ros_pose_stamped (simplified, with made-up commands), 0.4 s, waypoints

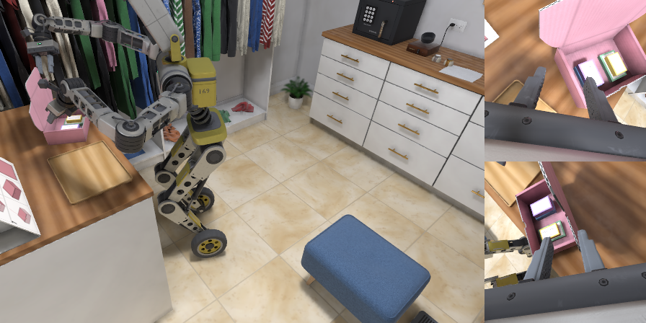R 575 -152 1068, 3 65 -76, 97 -19 -13, 35. L 506 143 1009, 52 -45 -73, -60 -80 7, 53. Base. Camera 140 1350 1676, -23 -74 -63, -96 26 4
right_pose: {position: {x: 0.5751, y: -0.1525, z: 1.0677}, orientation: {x: -0.736, y: -0.580, z: -0.227, w: 0.266}}
right_gripper: {position: 0.0348}
left_pose: {position: {x: 0.5058, y: 0.1432, z: 1.0088}, orientation: {x: 0.886, y: -0.282, z: 0.338, w: 0.146}}
left_gripper: {position: 0.0532}
base: {forward: 0.0000, left: 0.0000, turn_left: 0.000}

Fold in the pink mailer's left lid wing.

right_pose: {position: {x: 0.5862, y: -0.1144, z: 1.0383}, orientation: {x: -0.677, y: -0.652, z: -0.240, w: 0.243}}
left_pose: {position: {x: 0.5728, y: 0.1746, z: 1.0353}, orientation: {x: 0.734, y: -0.450, z: 0.452, w: 0.232}}
base: {forward: 0.0000, left: -0.0001, turn_left: 0.000}
